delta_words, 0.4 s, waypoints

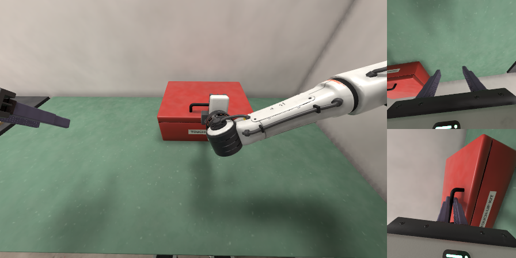R 70 306 426, 2 35 94, -1 94 -35, 12. L -379 242 259, 1 85 53, -100 0 2, 70. Base. Head 0 46. Camera 1281, 0 72 70, 100 0 0

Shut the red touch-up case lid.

R left 1 down 3 away 2 tipaway 0 close 2 L right 0 B500500500 E501500
